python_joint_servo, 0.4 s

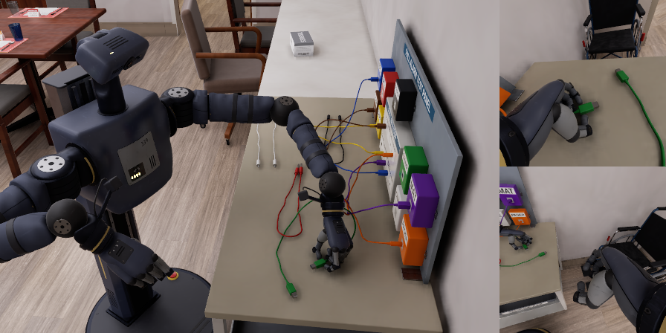R joints 82 87 -62 132 -91 61 -117, 438 -248 224, 4 50 -86, 100 -7 0, 14, tips 17 26 106, 17 67 108, 7 43 75, -10 40 66, -21 39 60. L joints 84 40 -102 76 113 -36 -2, 631 135 0, -19 -32 -93, -86 51 0, 14, tips 17 -26 106, 17 -67 108, 6 -43 74, -10 -40 66, -22 -39 60. Torso joints 595. Base. Camera 999 -671 941, -49 66 -57, 82 57 -4
right.servo_j([1.433, 1.518, -1.082, 2.301, -1.582, 1.061, -2.042])
right.gripper.move(0.014)
right.move_thumb(0.017, 0.026, 0.106)
right.move_index(0.017, 0.067, 0.108)
right.move_middle(0.007, 0.043, 0.075)
right.move_ring(-0.010, 0.040, 0.066)
right.move_little(-0.021, 0.039, 0.060)
left.servo_j([1.465, 0.699, -1.777, 1.321, 1.979, -0.624, -0.033])
left.gripper.move(0.014)
left.move_thumb(0.017, -0.026, 0.106)
left.move_index(0.017, -0.067, 0.108)
left.move_middle(0.006, -0.043, 0.074)
left.move_ring(-0.010, -0.040, 0.066)
left.move_little(-0.022, -0.039, 0.060)
torso.move(0.595)
base.move(0.000, 0.000, 0.000)

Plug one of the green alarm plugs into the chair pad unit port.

left.gripper.move(0.005)
left.move_thumb(0.018, -0.031, 0.106)
left.move_index(0.019, -0.059, 0.108)
